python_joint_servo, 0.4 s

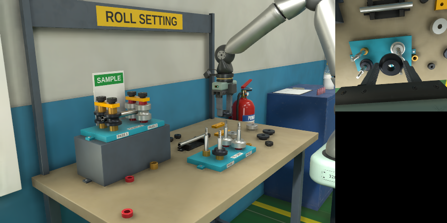R joints 82 14 3 113 -1 54 12, 124 -430 1024, 0 0 -100, -100 0 0, 57. Torso joints 519. Base. Camera 1135 193 1272, -72 -66 -20, -67 74 -3
arm.servo_j([1.423, 0.236, 0.054, 1.967, -0.020, 0.940, 0.215])
arm.gripper.move(0.057)
torso.move(0.519)
base.move(0.000, 0.000, 0.000)

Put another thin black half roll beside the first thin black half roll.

arm.servo_j([1.310, 0.330, 0.163, 1.847, -0.063, 0.971, 0.452])
arm.gripper.move(0.047)
